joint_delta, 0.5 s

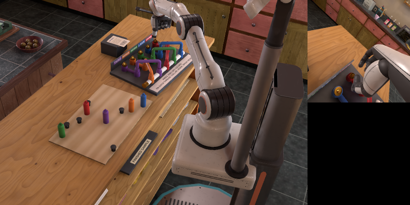R joints 59 59 50 -38 47 35, 469 -756 100, 4 -1 -100, 0 -100 1, 17, tips 24 39 154, 25 94 157, 9 61 100, -15 58 87, -31 57 79. Torso joints 575. Base. Camera 84 1125 1234, 15 -74 -65, -97 -23 5

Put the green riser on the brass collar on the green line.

R500497495503509491501t500500500i500500500m500500505r500499506l501500505 B500500500
